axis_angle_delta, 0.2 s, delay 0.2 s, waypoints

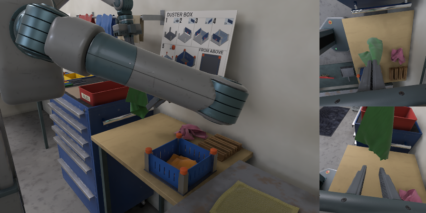R 510 -14 1054, -9 74 -67, 99 12 0, 36. L 493 133 1237, 3 -20 -98, 99 15 0, 2. Base. Camera -32 -847 1428, 54 77 -36, 82 -57 1

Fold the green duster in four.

right position: -0.8 -0.2 0.8; rotation: 0.58 0.00 -0.81 4.4
left position: -0.6 -0.1 0.0; rotation: 0.00 0.01 1.00 12.6; gripper: 0.0
base: 0.0 0.0 0.0
